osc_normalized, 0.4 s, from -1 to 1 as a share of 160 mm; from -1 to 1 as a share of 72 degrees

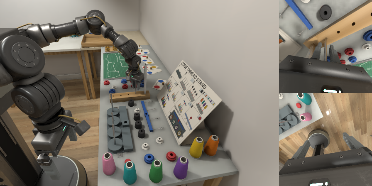R 475 -280 267, 0 0 -100, 0 -100 0, 110. L 636 360 84, 7 13 -99, -84 54 1, 26. Base. Camera 694 -550 675, -3 82 -57, 100 4 1

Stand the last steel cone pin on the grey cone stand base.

[0.000, 0.000, 0.000, 0.000, 0.000, 0.000, -1.00, 0.004, -0.004, 0.001, 0.000, 0.000, 0.000, 0.99, 0.000, 0.000, 0.000]
